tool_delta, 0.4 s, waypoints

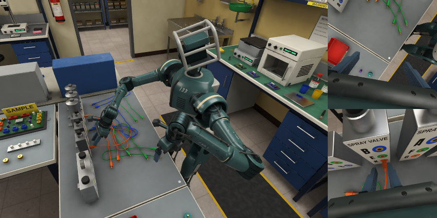R -378 849 747, -51 81 -27, -47 0 89, 27. L 32 648 523, -18 97 19, 71 -1 70, 110. Base. Camera 940, 2 62 78, 100 -3 0

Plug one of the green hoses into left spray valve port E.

R467469469533497452500 L500500500 B500500500
